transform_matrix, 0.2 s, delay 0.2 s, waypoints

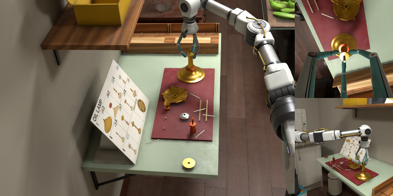R 403 -793 966, 0 -2 -100, 63 -78 2, 41, tips 0 -27 199, 23 14 199, -24 14 200. Base. Camera 384 891 2134, 12 -75 -65, -99 -8 -10
matrix: 0.779 0.627 0.002 0.403 0.627 -0.779 -0.018 -0.793 -0.010 0.016 -1.000 0.966; gripper: 0.041; thumb: 0.000 -0.027 0.199; index: 0.023 0.014 0.199; middle: -0.024 0.014 0.200
base: 0.000 0.000 0.000

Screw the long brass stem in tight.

matrix: 0.921 0.390 0.001 0.403 0.390 -0.921 -0.011 -0.793 -0.003 0.010 -1.000 0.965; gripper: 0.012; thumb: 0.000 -0.012 0.199; index: 0.015 0.008 0.199; middle: -0.010 0.005 0.200
base: 0.000 0.001 0.000
